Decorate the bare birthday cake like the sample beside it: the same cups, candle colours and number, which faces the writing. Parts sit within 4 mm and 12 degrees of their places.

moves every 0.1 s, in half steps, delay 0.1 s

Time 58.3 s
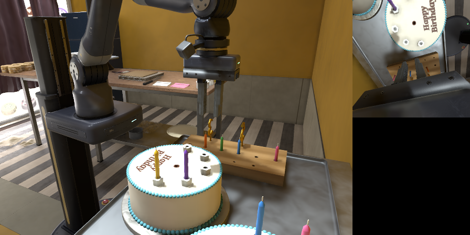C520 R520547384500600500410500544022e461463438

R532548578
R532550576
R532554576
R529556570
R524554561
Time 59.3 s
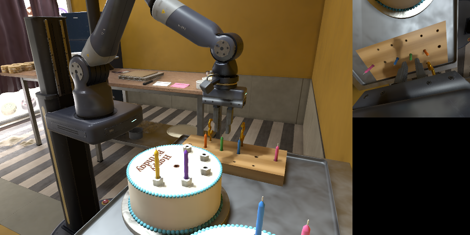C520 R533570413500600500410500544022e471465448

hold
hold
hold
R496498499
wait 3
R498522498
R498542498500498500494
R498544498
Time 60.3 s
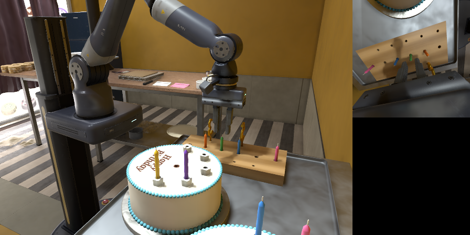C520 R533572413500600500410500544022e472466447

R498534500
R498518500
hold
R498498500
R498498502500500500491
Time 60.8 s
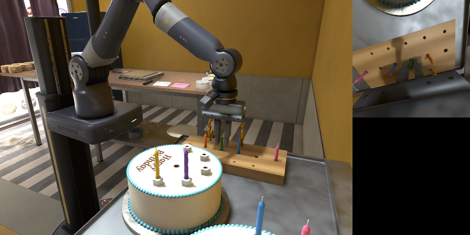C520 R533580412500600500410500543016e475469445

hold
hold
hold
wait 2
R498480500
R498458500
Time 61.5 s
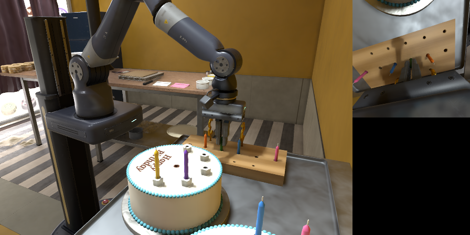C520 R533580413500600500410500543007e475469446

R496442497
R495436491
R486434465
R478436438
R471444420500502500500
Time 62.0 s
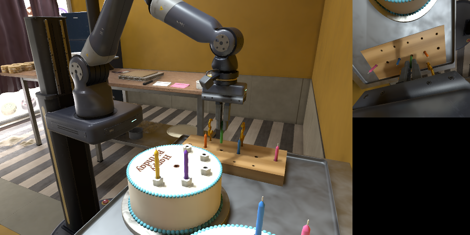C520 R532565409500600500410500543007e469464447

R469456416
R470464412
R468468410
R466472409
R467476407
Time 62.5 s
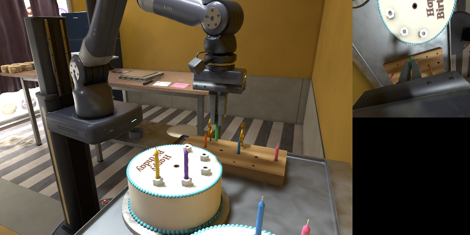C520 R524553385500600501410500544007e464465438

R467478405
R468482410
R474492427
R480502448
R488506472
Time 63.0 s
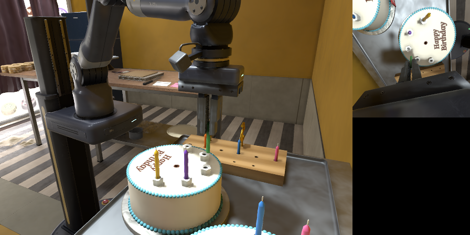C520 R516548361500600501410500544007e463474425

R497508493
R498506500
hold
hold
hold
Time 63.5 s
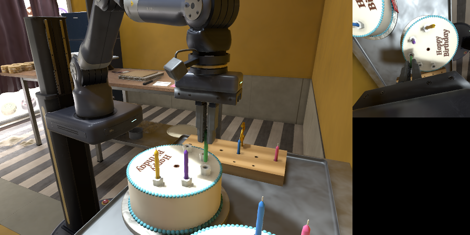C520 R515550357500600500410500544007e463476422

hold
hold
R499498504
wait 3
R498510502
R498522502
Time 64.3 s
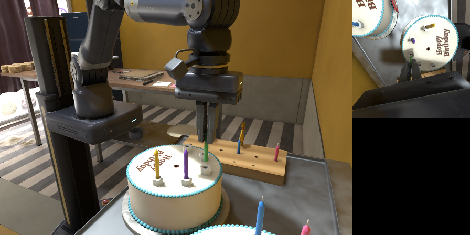C520 R515550357500600500410500544007e463476422

R500528502
R500522502
R498512502
hold
hold
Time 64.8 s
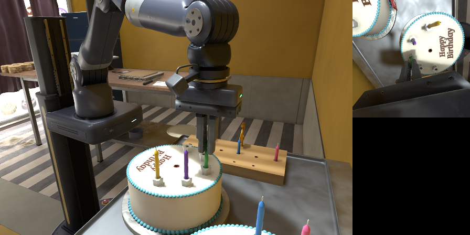C520 R515556357500600500410500544007e464477422

hold
R498498502500500500508
hold
hold
hold
R500486502500500500507
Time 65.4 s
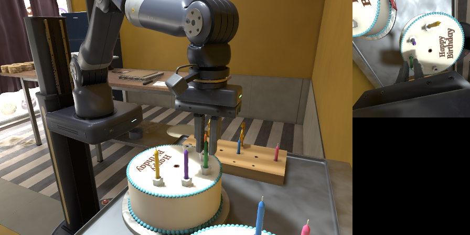C520 R515556357500600500410500544015e464477422

R500462502
R499432504
R501408506
R515416529
R534446562
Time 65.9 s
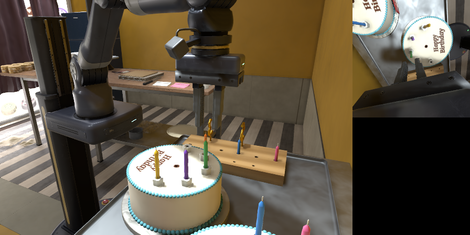C520 R515540359500600500410500544022e462475424

R547480585
R549506593
R550526591
R550534591
R548538587500500498503
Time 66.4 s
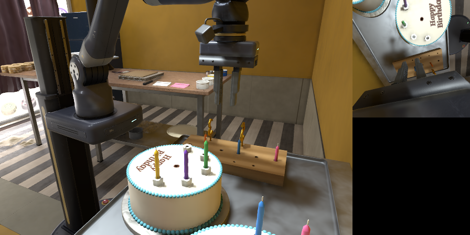C520 R529540382500600500410499544022e466467436

R546542587
R547546585
R547550585
R543552580500500500500
R542552578
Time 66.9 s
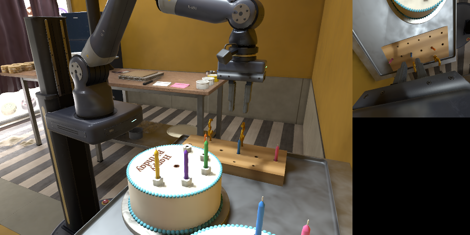C520 R542553406500600500410500544025e472467445

R536546565
R521534542
R509522522
R503508509
hold
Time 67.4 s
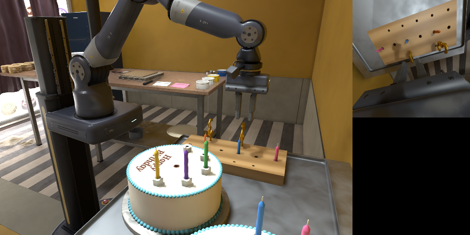C520 R549563419500600500410500544025e479470450

hold
hold
hold
R496498499
R496498497
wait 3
R498514502
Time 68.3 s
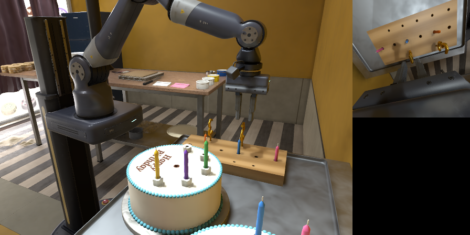C520 R549563418500600500410500544025e479470450

R498532502
R498542500
R498542500500500500493
R498534500
R498524502
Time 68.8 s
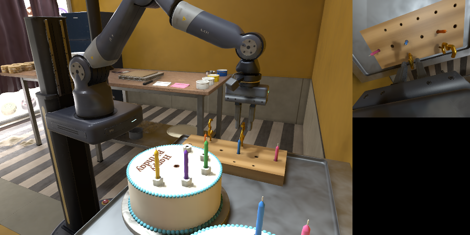C520 R549571418500600500410499544020e481473449

R498512502
hold
hold
R498496500500500498489
hold
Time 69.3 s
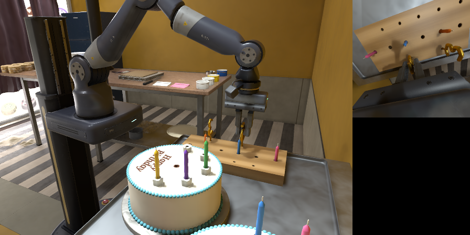C520 R549575418500600500410500544018e483475449

R498498500
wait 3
R498498500500500500497
R498496500
R498478500
R496456499
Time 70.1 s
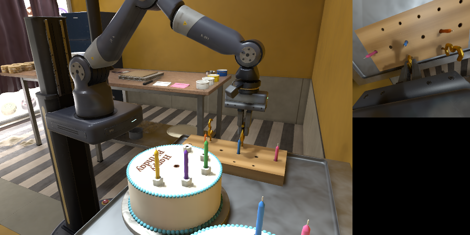C520 R549574418500600501410500544008e482474449

R496440499498500500500
R493430495
R476424476
R457424454498500502500
R441438440
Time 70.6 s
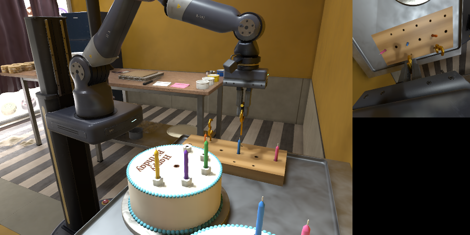C520 R546557415500600499410500544008e476468450

R432454432
R429468427498500502500
R427474425
R428482423498500502500
R426486423498500502500
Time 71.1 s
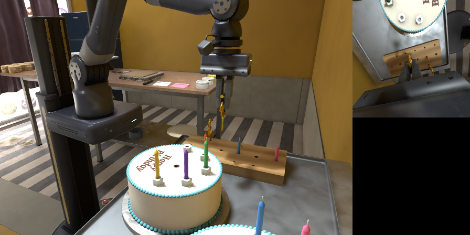C520 R528546395499600497410500544008e465462445

R426492423
R426496423498500502500
R427500425
R427502425498500502500
R441508440498500502500
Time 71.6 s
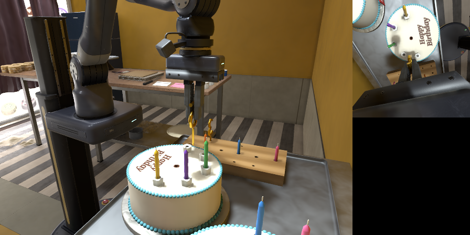C520 R508545373498600496410500544008e456461437

R457514456
R477514478
R491512492
hold
hold
